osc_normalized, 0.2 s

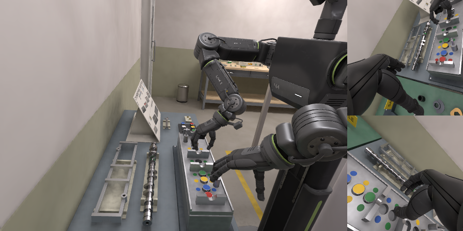R 420 4 1048, 1 1 -100, 99 -12 1, 33, tips 12 16 104, 20 62 106, 6 62 106, -8 34 56, -17 33 50. L 452 315 1151, 0 0 -100, -67 74 0, 81, tips 13 10 103, 18 -89 104, 3 -90 105, -11 -90 102, -24 -88 86. Base. Camera 679 625 1454, -19 -90 -40, -98 18 8

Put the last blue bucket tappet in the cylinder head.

[-0.042, -0.346, 0.014, 0.000, 0.000, 0.000, 0.17, 0.000, 0.000, 0.000, 0.000, 0.000, 0.000, 0.000, 0.000, 0.000, 0.000, 0.000, 0.000, 0.000, 0.000, 0.000, 0.001, -0.003, 0.000, 0.000, 0.000, 0.000, -1.00, 0.000, 0.000, 0.000, 0.000, 0.000, 0.000, 0.000, 0.000, 0.000, 0.000, 0.000, 0.000, 0.000, 0.000, 0.000, 0.000, 0.000, 0.000]
